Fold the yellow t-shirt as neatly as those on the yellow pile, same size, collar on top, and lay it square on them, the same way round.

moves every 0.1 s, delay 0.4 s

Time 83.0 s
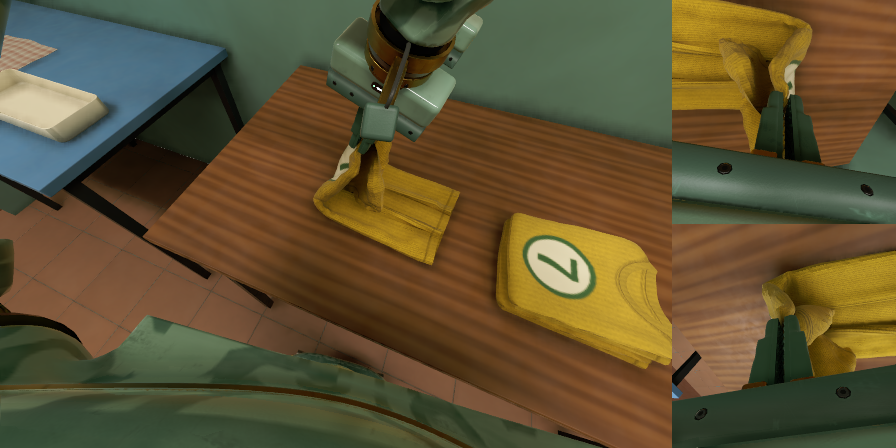C561 R526565351474596509584527452004e578509284 L508561315483596524416473548005e446500312 E514560

hold
R500499500
hold
hold
hold
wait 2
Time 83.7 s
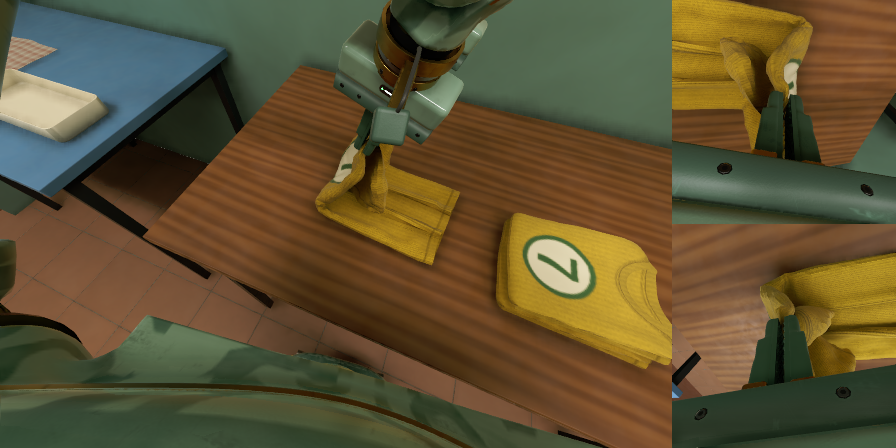C561 R527566351474596509583527452004e579509283 L510562314483595525417473548005e448500312 E514560

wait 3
R503501498501500501500 L502502498
R506504496 L505505497e508506502
R509506495 L508508496501500501500
R510507495501500501500 L509509495
R511509494 L509511494501500501500
R512510493501500501500 L510512493501500502500
R513511492501500502500 L511513493
R513512491501500502500 L512514492501500501500
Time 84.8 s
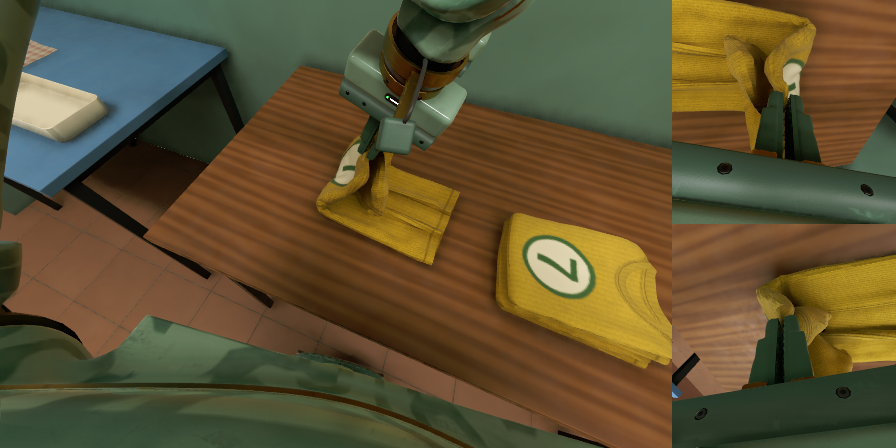C561 R529567350473596510583528452004e582509282 L511563314482595525417472548005e450502312 E514560

R513513491501500502500 L512515492501500501500
R513514491 L511516491501501502500
R514515490501500502500 L511517490501500502500
R514516490502500502500 L512517490502500502500
R513516490502500502500 L512517490502500502500
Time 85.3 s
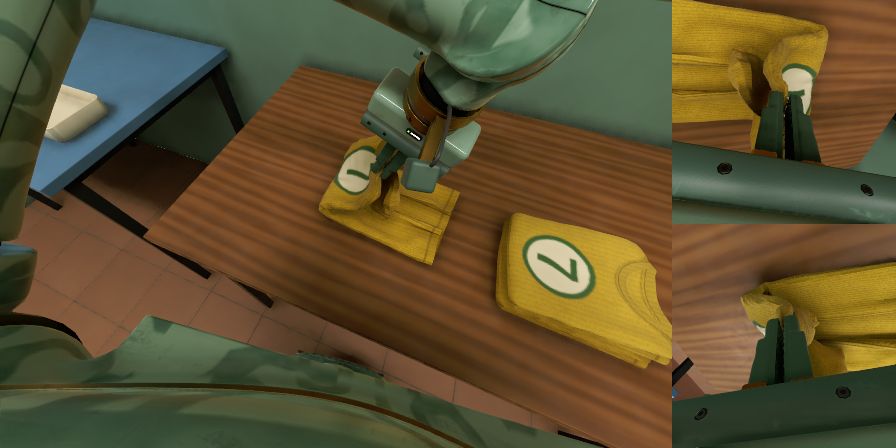C561 R536573346470595512582532453004e592512279 L517571310480594526417469547005e459505312 E514560

R513516490501500502500 L511517490501500502500e520512496
R512517490501500503500 L510518490501500502500e519513496
R512518490501500503500 L510519490502500502500e520514495
R511516490502500503500 L511517490502500502500e519510493
R510516490502500502500 L510517490501501503500e519510492
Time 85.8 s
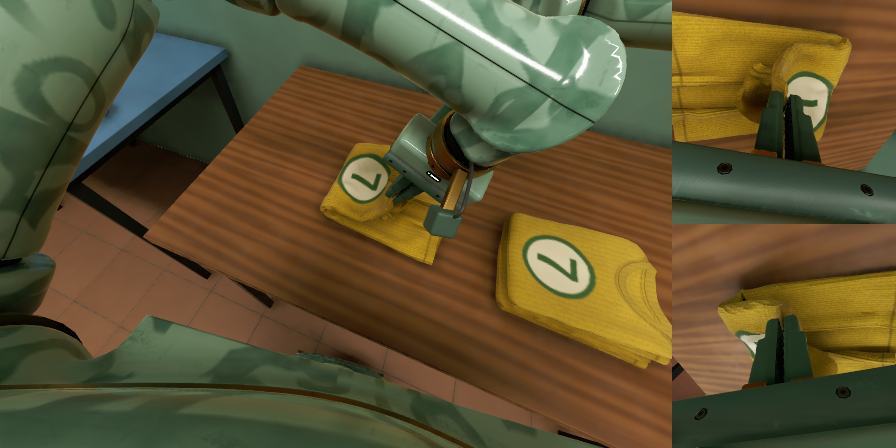C561 R543582341467593514581536454004e601516275 L523580306476593529419465546005e469509310 E514560

R509516491502500502500 L509516491502500503500e518511492
R509517492502500503500 L508516492502500503500
R508516492502500503500 L507515492502500502500
R508513493501500503500 L507514493502500502500
R507512493501500502500 L506512493501500502500
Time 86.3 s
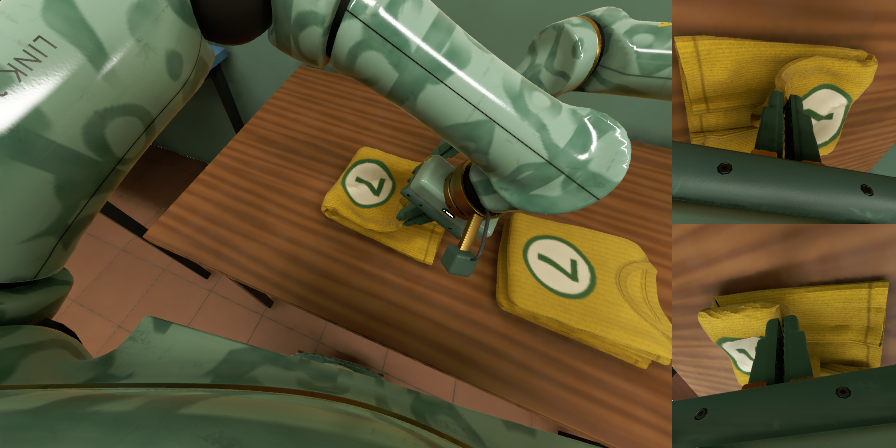C561 R549591336463591516579541455004e610522269 L529590301472591531421460546005e480515307 E514560

R507511494 L506511494501500502500
R506509496501500501500 L506509495
R505506497501500501500 L505507496501500501500e507512497
R503503498 L503504498
L501501499
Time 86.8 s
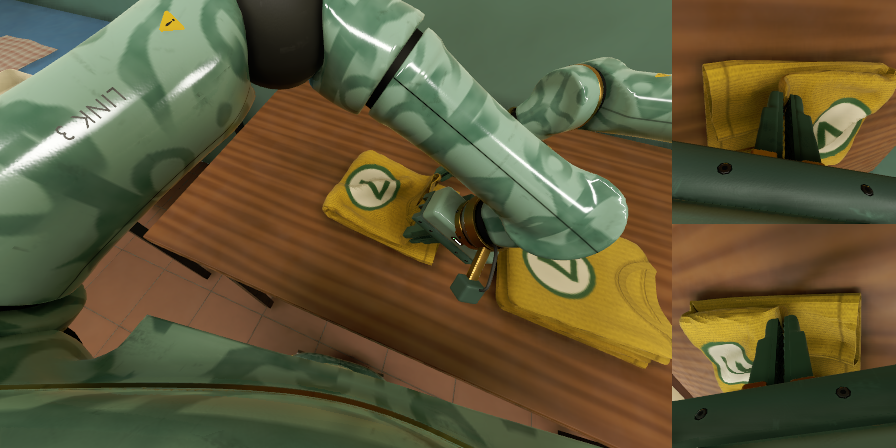C561 R554599332458589519577546456004e615528265 L533598297468588534422455544005e488521302 E514560

R500500500
hold
hold
hold
hold
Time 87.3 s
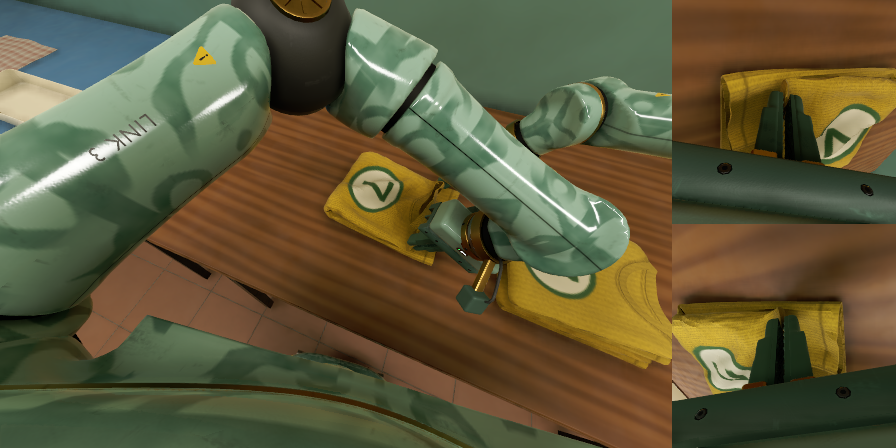C561 R556602331457588520577547457004e617530263 L535601295466588534423453544005e491525301 E514560

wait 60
R500499499
R502500498499501499500 L501500499499500498500
R503500497498501497500 L503500498498500497500
R504500497498500496500 L504500497497500496500
R504500497498500496500 L504500496497500496500
R504501497497500496500 L504501496498500496500
R504501497497500496510 L504501497498500496510
R504500498497500495509 L503500497497500495508
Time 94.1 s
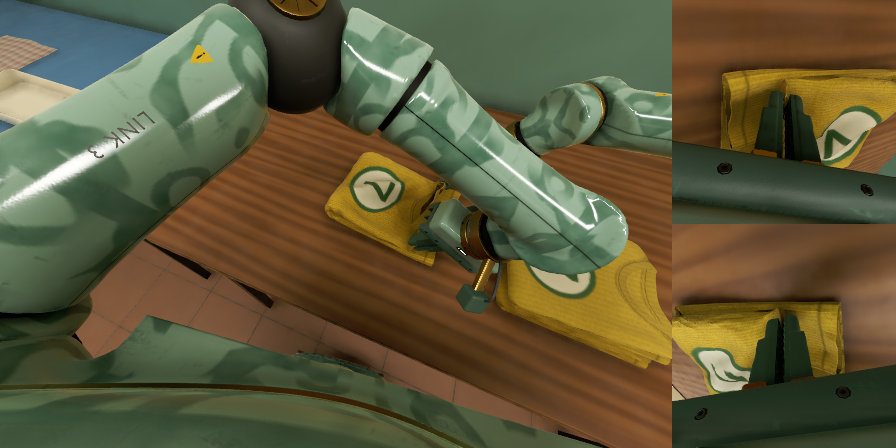C561 R557602330459589519577545455004e617529263 L536601295468589533422456544005e490525301 E514560

R503499498497500495508 L502499498497500495500
R502499498497500495500 L502500498497500495505
R502500498497500495504 L502500498497500495509
R502499498497500495500 L503500498497500495500
R502499498497500495505 L502500498497500495504
